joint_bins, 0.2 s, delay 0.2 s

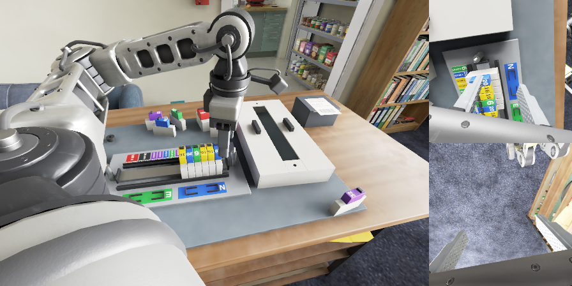R joints 10 121 17 112 -51 101 -153, 298 -358 301, 0 0 -100, 0 100 0, 110. L joints 82 74 -65 128 -81 105 0, 328 288 145, 0 1 -100, -82 -58 -1, 55. Torso joints 379. Base. Head 49 40. Camera 96 64 412, 51 57 -64, 75 -66 0

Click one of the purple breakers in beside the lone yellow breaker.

128 128 128 128 128 128 128 255 125 99 124 112 119 126 110 134 128 128 128 128 128 128
